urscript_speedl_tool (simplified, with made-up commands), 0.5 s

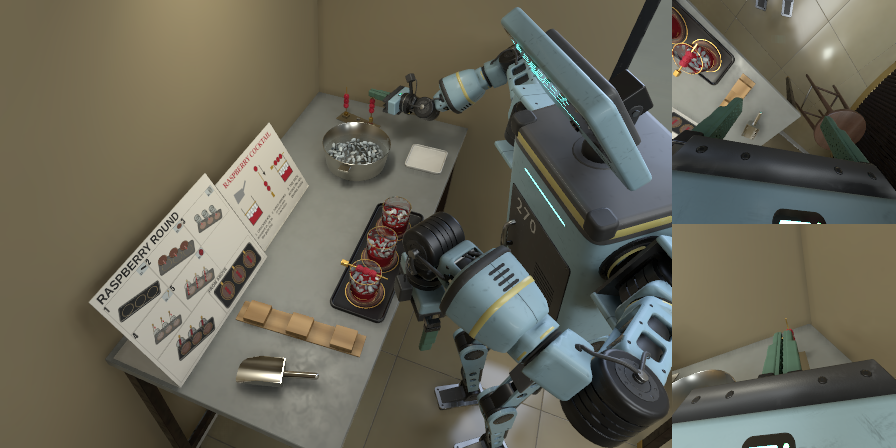R 138 960 1497, -81 9 58, 59 1 81, 2. L 153 782 496, -1 100 0, 19 0 -98, 110. Base. Camera 1970, 1 74 68, 100 -1 0

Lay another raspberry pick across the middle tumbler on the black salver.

right: speedl(in_tool([0.080, -0.048, -0.042, 0.45, -0.19, -0.07]), a=5)
right: rq_move(255)
left: speedl(in_tool([0.000, 0.000, 0.000, 0.00, 0.00, 0.00]), a=5)
left: rq_move(1)
set_base([0.000, 0.000, 0.000])
